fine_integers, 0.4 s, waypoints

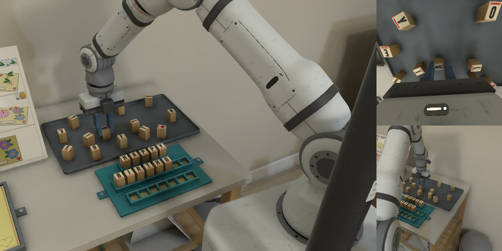R 608 279 35, -1 0 -100, 15 -99 0, 23. Base. Camera -284 480 670, 73 -38 -57, -43 -90 5
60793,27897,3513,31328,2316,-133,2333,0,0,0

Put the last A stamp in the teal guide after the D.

60814,27904,5083,31346,2254,-100,1376,-46,2,-1
